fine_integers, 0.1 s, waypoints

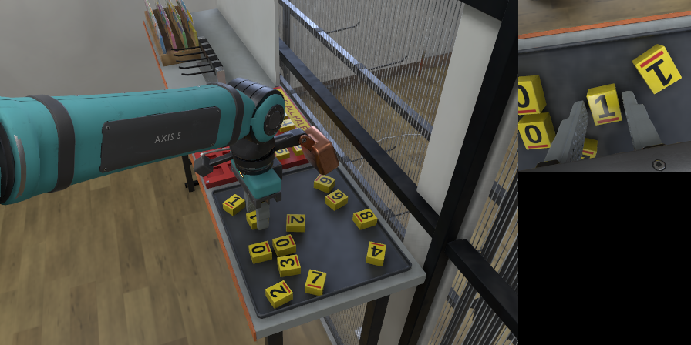R 416 455 26, 0 0 -100, -42 91 0, 37. Camera 449 -105 606, -3 76 -65, 100 1 -4
41635,45505,2583,6684,-30649,10,3702

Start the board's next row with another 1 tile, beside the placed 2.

41631,45511,2587,6553,-30690,6,3702
